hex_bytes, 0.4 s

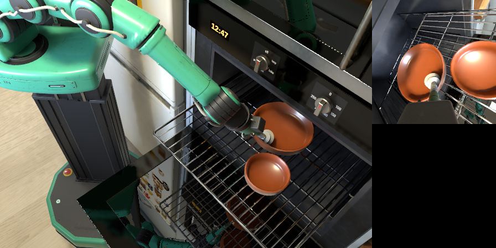R 230 775 531, 55 80 23, -26 42 -87, 40. Camera 800, 0 80 60, 100 0 0

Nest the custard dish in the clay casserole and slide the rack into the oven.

8397AE798800800800000
